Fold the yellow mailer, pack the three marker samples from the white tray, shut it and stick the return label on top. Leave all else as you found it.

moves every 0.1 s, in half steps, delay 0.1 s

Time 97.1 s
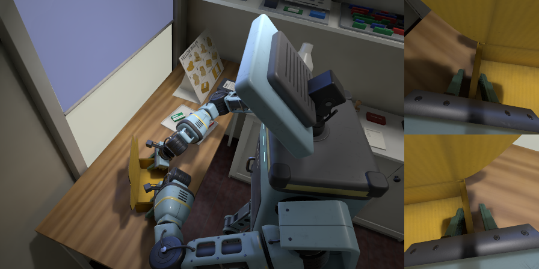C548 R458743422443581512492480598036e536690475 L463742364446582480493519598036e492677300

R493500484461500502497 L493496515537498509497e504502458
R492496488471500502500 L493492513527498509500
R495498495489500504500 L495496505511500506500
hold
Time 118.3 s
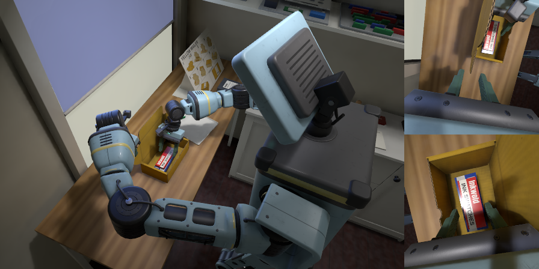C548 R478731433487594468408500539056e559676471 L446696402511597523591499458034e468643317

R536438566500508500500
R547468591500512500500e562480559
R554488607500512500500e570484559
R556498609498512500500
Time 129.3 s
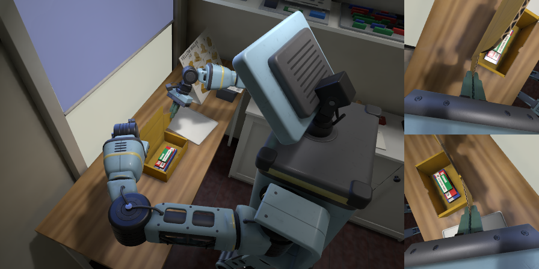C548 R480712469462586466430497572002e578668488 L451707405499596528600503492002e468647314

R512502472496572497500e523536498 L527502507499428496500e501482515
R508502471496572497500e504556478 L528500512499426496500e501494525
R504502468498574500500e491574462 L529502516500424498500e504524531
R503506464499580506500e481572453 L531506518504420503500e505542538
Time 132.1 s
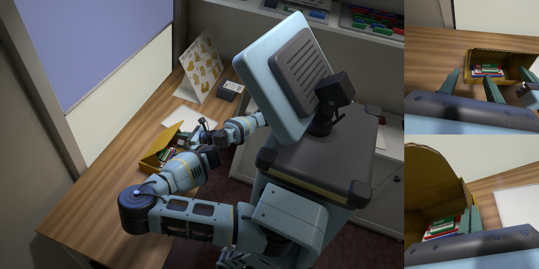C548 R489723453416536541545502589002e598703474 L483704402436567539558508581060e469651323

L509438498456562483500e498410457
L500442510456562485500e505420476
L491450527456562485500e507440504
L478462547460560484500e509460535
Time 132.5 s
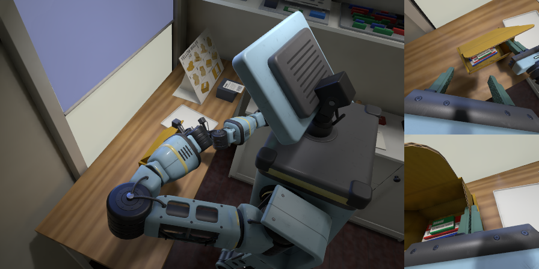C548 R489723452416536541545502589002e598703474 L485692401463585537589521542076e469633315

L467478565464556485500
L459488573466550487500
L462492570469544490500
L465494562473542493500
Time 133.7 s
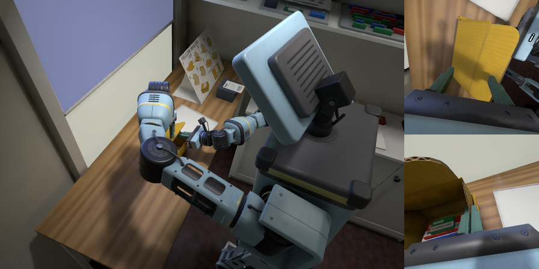C548 R489724452416535541545502589002e598703473 L475697428503600498592497461076e479637352

L514552493491500482500
L507550495491500482500
L500544498491500482500
L494538501500498502500
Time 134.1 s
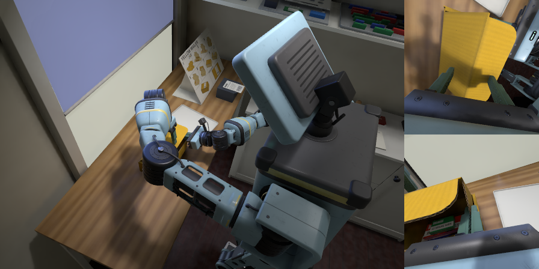C548 R489724452416535541545502589002e598704473 L477706426518598493590481462076e481645355

L489530502511498529460
L487520504518500542460
L485514505518500542462e482474470
L487512504513500529500
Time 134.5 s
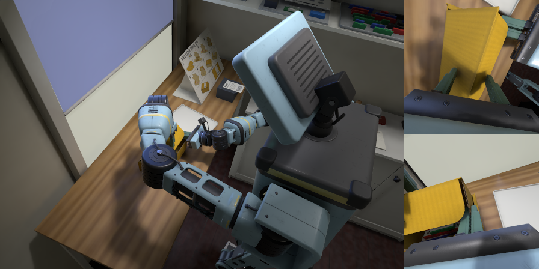C548 R489723453416536541545502589002e598703474 L476712427505600498592495462058e479646352

hold
hold
L498518498498498500497
L501514496
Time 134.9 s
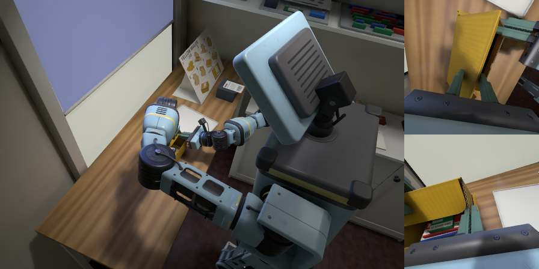C548 R489724453416535542545501589002e598704473 L474711428491600504592510461034e478642350

hold
hold
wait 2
R500500500500500500500 L500500500500500500500
hold
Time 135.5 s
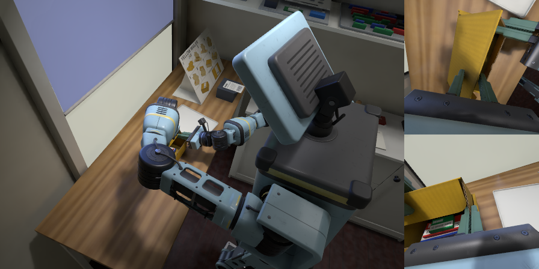C548 R489724453416535542545501589002e598704473 L474711428490599504592510461032e478642350

hold
hold
hold
R500502500500500500515
hold
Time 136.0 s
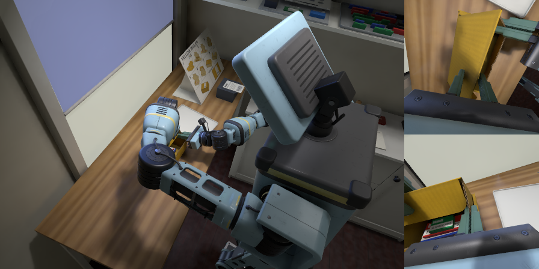C548 R489724453416536542545501589002e597704473 L474711428490599504591511461032e478642350

hold
hold
R518494489
R552480474
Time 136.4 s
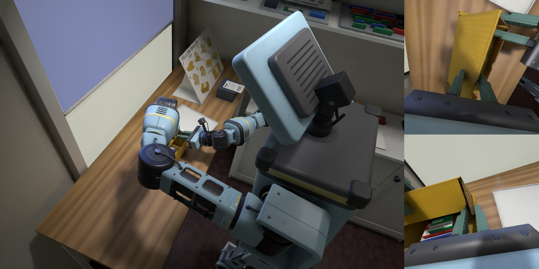C548 R489724453417536542545501589017e597704473 L474711428490599504591511461032e478642350

R577470462
R581466461e540502506
R574468488497500493517e536486522 L504510499504500509500
R558472534491500482500e538460544 L511522494510500522500
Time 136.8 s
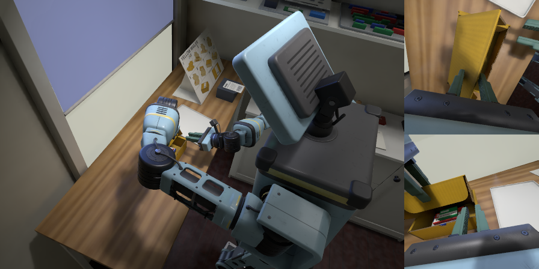C548 R503718445416536542545502589017e605705474 L474711428490599504591511461032e478642350

R550474565487500473500e539438561 L516530491516500534500
R546472576486498469500 L516534491517500538500
R535480558489498475500 L514536493517498536500
R517488528 L511538494517498536500
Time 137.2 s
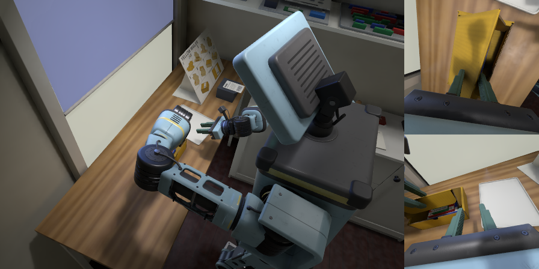C548 R515712456424553537545501589034e614693485 L477716427468594514586535463032e477640348

R503498505499500496500 L509530496510502522500
L505516497497506495500
L507508493484506468524
L518508489474502446500
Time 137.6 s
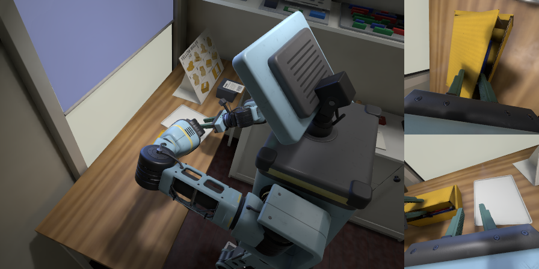C548 R517710459427558536544501590034e616689488 L479721426456587520580549465032e478642349

L525512489474500444523
L518518493482500458500
L511528496489502473500e504524509
L507534497494502489500
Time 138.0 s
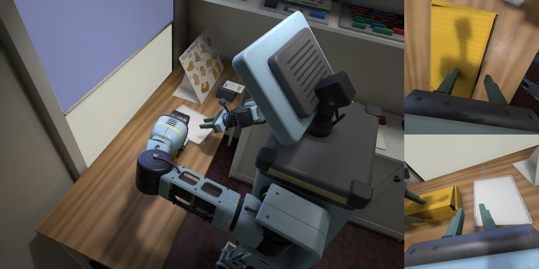C548 R517710459427558536544501590034e616689488 L483723424489599505590512459058e477647348

L504532499
L502526498
L502518500
hold
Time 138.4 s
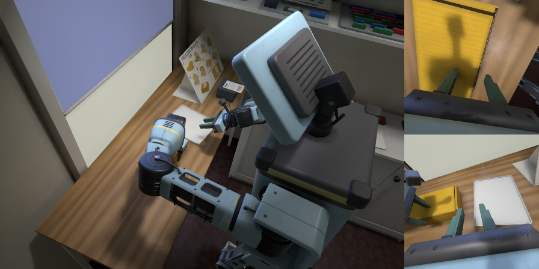C548 R517710459427558536544501590034e616689488 L484729424494600503590507458058e478650349

hold
hold
hold
hold
hold
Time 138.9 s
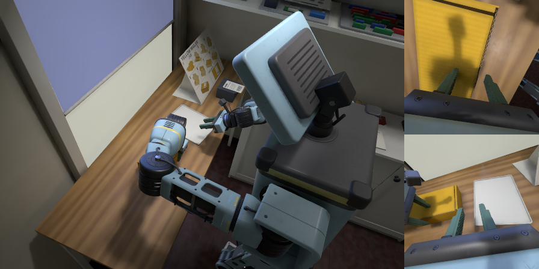C548 R517710459427558536544501590034e616689488 L484729424492600503590508458058e478650349

R497500504
hold
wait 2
R531502539516496493500 L495464497499500496492
R562504578530490483500 L481424494501500494500
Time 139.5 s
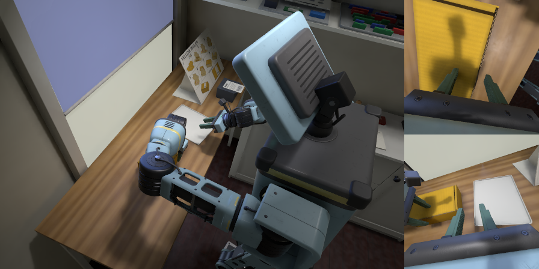C548 R517710459427558536544501590034e616689488 L484729424492600503590508458058e478650349

R576502591534488480500 L444428487507502493500
R577506587535488478500 L410470472510504490500e477492442
R573510586535488478500 L389496464513504486500e477510440
R570508587534490480500 L392500468513504488500
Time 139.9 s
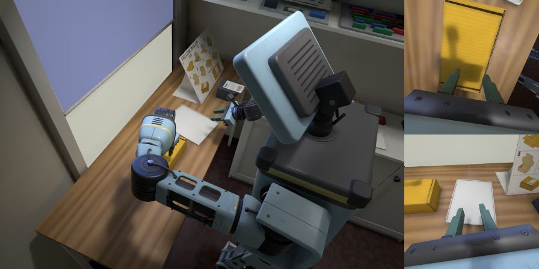C548 R532711477432558544535473590034e634673494 L473717420498600508590505457050e474645341

R574510588534490480500 L434504481507502493500
R576506589534490480500 L479502494
R578506589535490478500
R576508589535490478500
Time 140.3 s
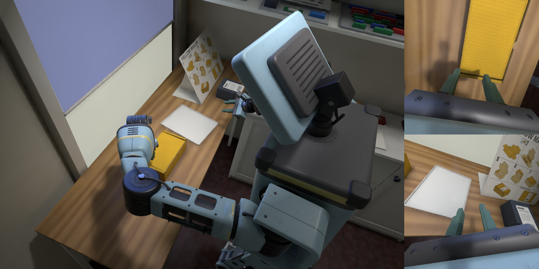C548 R548712496436555554522446581034e649653494 L458717416504599514590503456050e472648334

R572508588535488478500
R572508588534488480500
R574508588534490480500
R575506586534490480500e517466485
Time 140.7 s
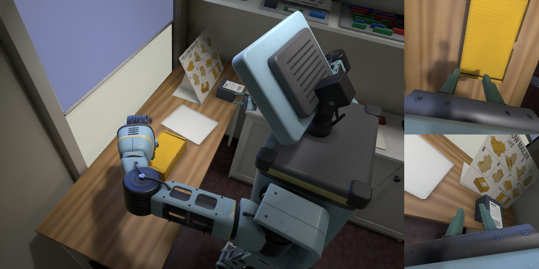C548 R564713516439549562505424565034e657638490 L458717416504599514590503456050e472648334

R575506586534490480500
R576506589534490480500
R572512588535488478500
R565522584537488479500
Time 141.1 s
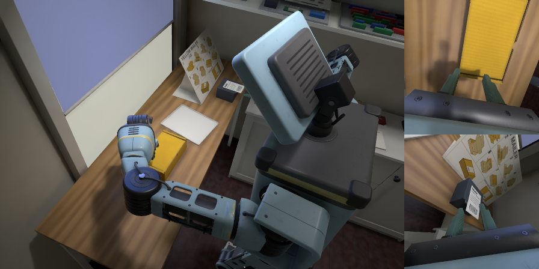C548 R581714535441541569488410543034e660631488 L458717416503599514590503456050e471648334

R538556563534490480500
R507580536530492482500
R495560515518496489500
R497522504507498497500
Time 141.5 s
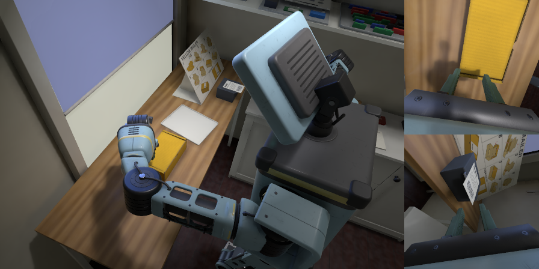C548 R589725549440532573471406517034e657641490 L458717416503599514590503456050e472648334

hold
hold
hold
hold
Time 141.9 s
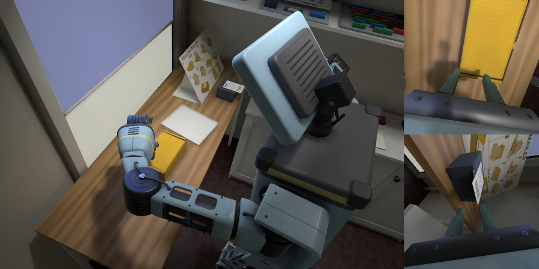C548 R589727549440531574469406514034e656644491 L458717416503599514590503456050e472648334

L502500500
L502498500
hold
hold
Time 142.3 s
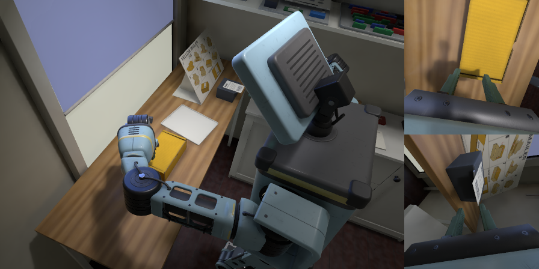C548 R589727549440531574469406514034e656644491 L458717416503599514590503456050e471647334

hold
R474498507500502500500
R448496514
R445498518
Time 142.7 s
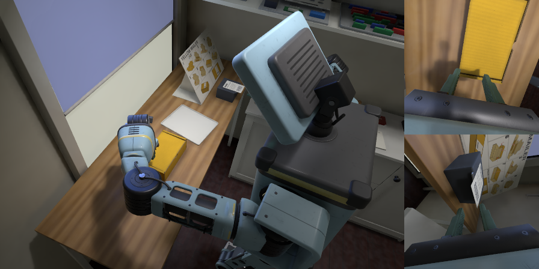C548 R585727550440531574470406514034e656645491 L458717416503599514590503456050e472647334

R458498518
R478500510
R493498503 L502500500
hold
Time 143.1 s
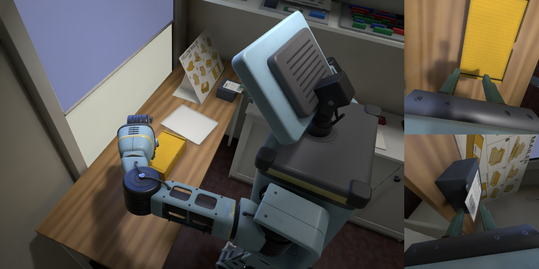C548 R578727553440531574469406515034e653650492 L458717416503599514590503456050e472647334

R500500500500500500466
hold
hold
hold
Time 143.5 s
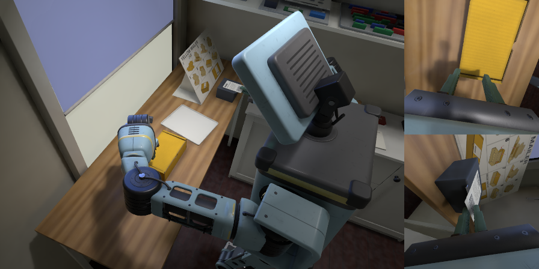C548 R578727553440531574469406515005e653650492 L458717416503599514590503456050e472647334

hold
hold
hold
hold
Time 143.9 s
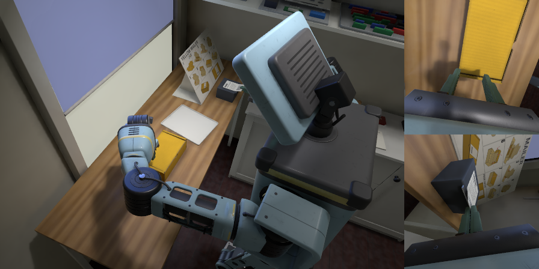C548 R578725553440528575471405513000e653649492 L458717416504599514590503456050e472648334

R502514498
R502502498
R505488497
R509472496
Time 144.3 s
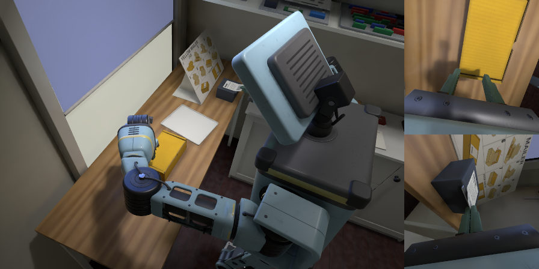C548 R578725553440529575470405513000e653649492 L458717416504599514590503456050e472648334

R514460493498500498500
R516454493
R518454493
R520452492
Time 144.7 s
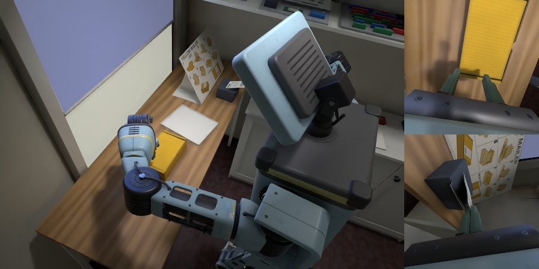C548 R581716552441531574469406514000e656641491 L458717416503599514590503456050e471647334

R522454490
R516472493
R505492497
hold
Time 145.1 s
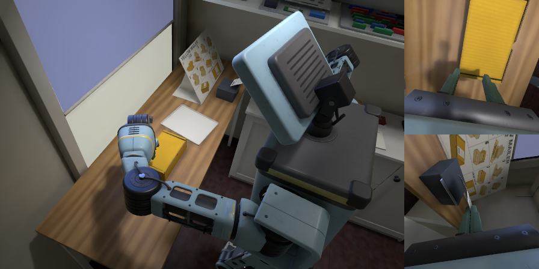C548 R584708550441531574469406514000e660632488 L458717416503599514590503456050e472647334

hold
R474500468
R443500436
R432502423
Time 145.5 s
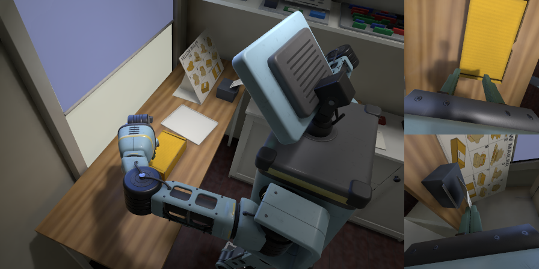C548 R580708546441531574469406514000e659632488 L458717416503599514590503456050e472647334

R431500425
R433500426
R433500426
R431500425
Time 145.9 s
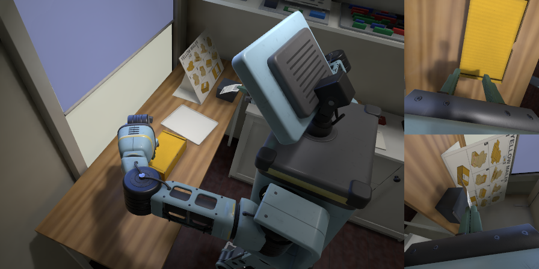C548 R566708529441531574469406515000e656639491 L458717416503599514590503456050e472647334

R431500425
R433500426
R433500426
R432500423e440586504
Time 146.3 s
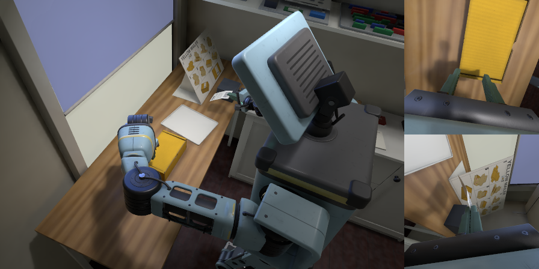C548 R551709513441531575469406515000e649654493 L458717416503599514590503456050e472647334

R431502425e431586500
R431500425e424584495
R433502426e419584486
R433498426e414580479
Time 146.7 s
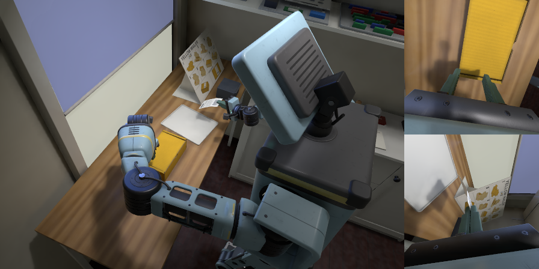C548 R536709496441531575469406515000e635673494 L458717416504599514590503456050e471648334

R433500426e410572472
R433502426500502500500e407566467
R433500426e406560461
R433502426e409552455
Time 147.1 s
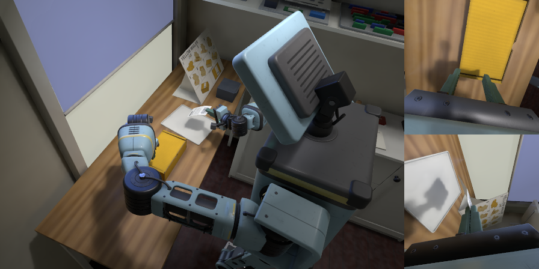C548 R521709480442531575469406515000e616689488 L458717416503599514590503456050e472647334

R433502426e410544451
R433498426e411534448
R433500426e413528444
R433500426e416522440
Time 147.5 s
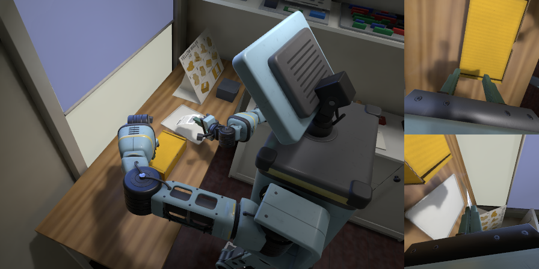C548 R508710466442531575469406515000e595699477 L458717416503599514590503456050e472647334

R434502424e419518437
R433500426e423510434
R433500426e428504433
R433500426e431500429
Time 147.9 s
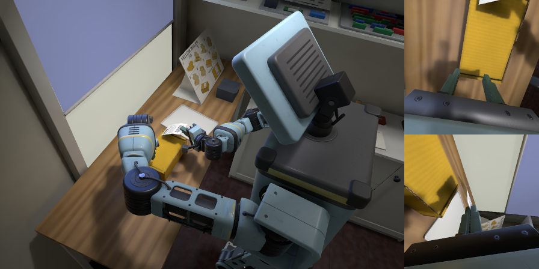C548 R492710447442531575469406515000e578703463 L458717416503599514590503456050e472647334

R438504431e440498433
R462500456
hold
hold
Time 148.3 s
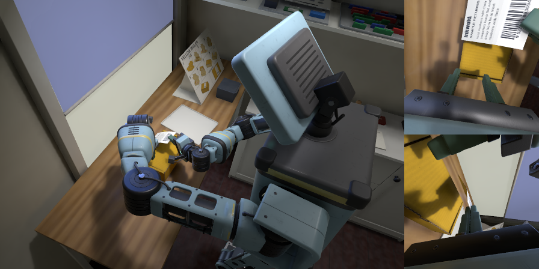C548 R481710435442531575469406515000e565702450 L458717416503599514590503456050e472647334

R502500502
R500504500
R505520497500498500500
R509538494
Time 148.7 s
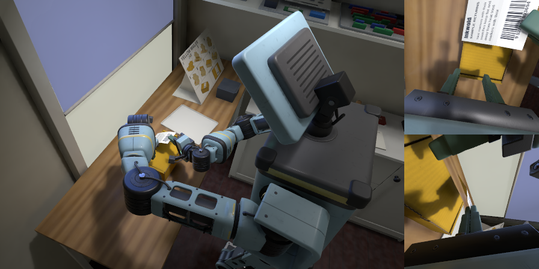C548 R481711435442531575469406515000e565703450 L458717416503599514590503456050e472647334

R509540494500498500500
R505532497 L503500507
R505528497 L523504539500498500500
R505526497 L544512574
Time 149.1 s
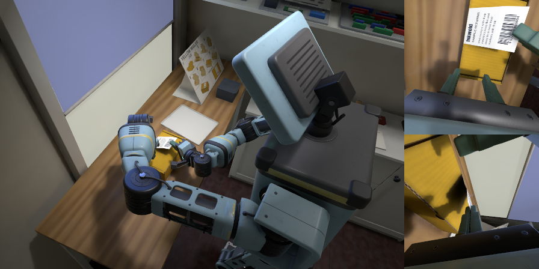C548 R483719434441531574469406515000e568705449 L459717417503599514590503456050e472648335

R507526497 L555514591500498500500e538510585
R506524499 L554516586e543510582
R505522497 L537530558e535520558
R502520498 L517546526502498500500e523528529
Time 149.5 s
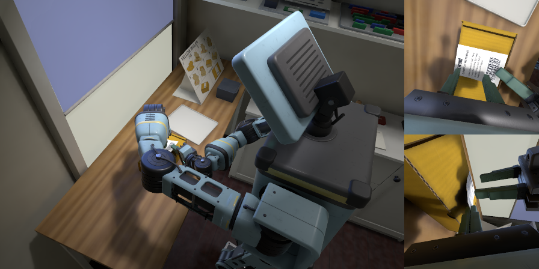C548 R484724434441531574469406515000e570707448 L470721436504599514590503457050e479650352

R500512498 L503544507
L500530500
L500520500
L498516500500500502500
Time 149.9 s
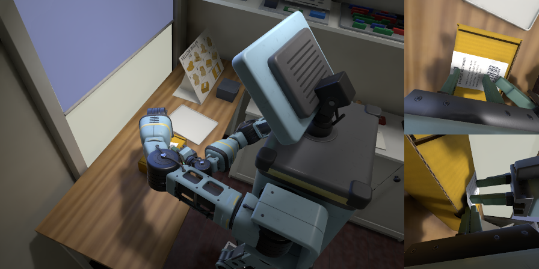C548 R485727434441532574468406515000e571708447 L471727437504599514591503458050e483655356

hold
hold
R501484496501500504512
R507476495
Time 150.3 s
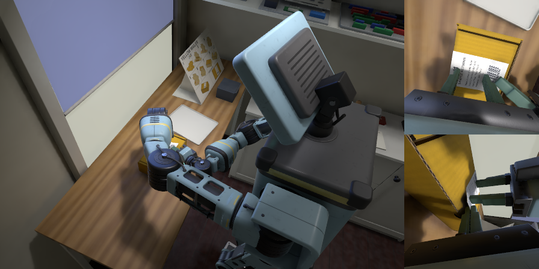C548 R485727434441532574468406515000e571708447 L471727437504599514591502458050e483655356

R525470487
R545476476
R558496475e541532488
R558522485e562546478
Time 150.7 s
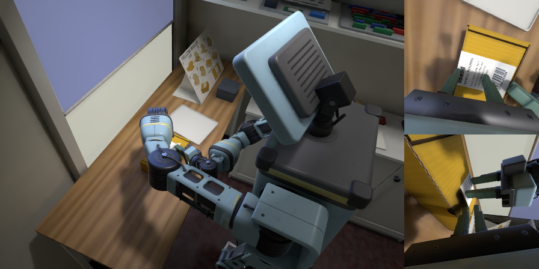C548 R491722431440531574470406514012e572709448 L472727438504599514591503458050e483655356

R538552505e557536489
R514564521
R493546523
R478516516
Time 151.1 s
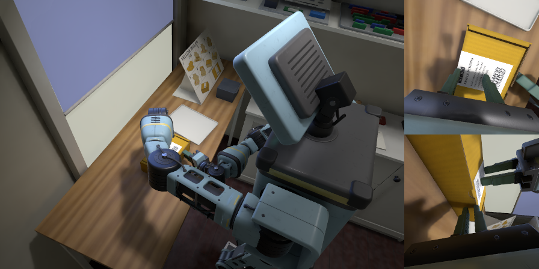C548 R498733432440530575470406514013e584716446 L472727438503599515591504458050e483655356

R470508517 L499512496
R470506517498500498500 L505510495
R479504512 L518508489
L536510485
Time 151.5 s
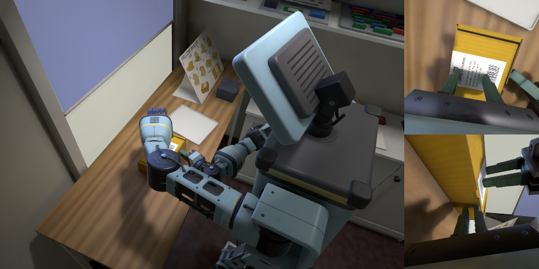C548 R494734434441530575470406514012e582715446 L471727437502599514591504458049e483655356

L542508482
R495500503 L543508480
L543508480
L538508481
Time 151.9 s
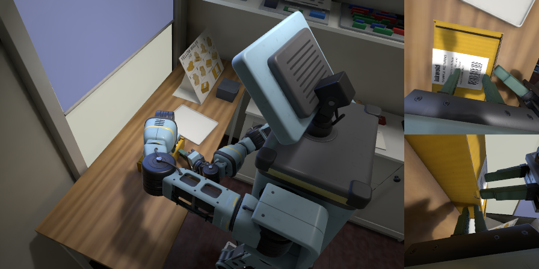C548 R493734435441530575469406514012e582715446 L479728434502599515591504458049e480654352

L527508487
hold
L518508493
hold
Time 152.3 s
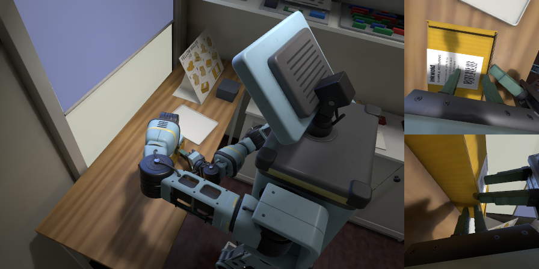C548 R494734434441531575469406514012e582715446 L481728432501599516591506459048e478653349

R493498503500500500528 L516502493497504495492e500494502
R509490484 L515472487e494476491
R531478469500500500540 L509436473497502495519e483460472
R549466487500500502531e542516496 L503426442e471452441
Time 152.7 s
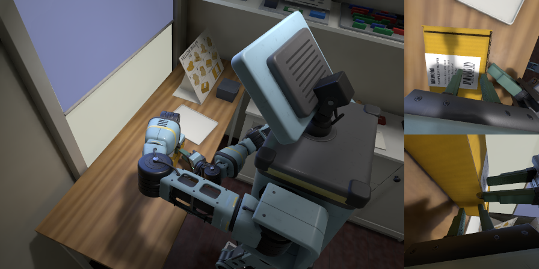C548 R496733432441531575469406514036e582716445 L483723431502599515591505458042e478651349

R563466521e575526505 L500442408e463456411
R565464552e577514532 L499450392e464462393
R562464567 L501458394e472470396
R559464575 L501476433e487482434
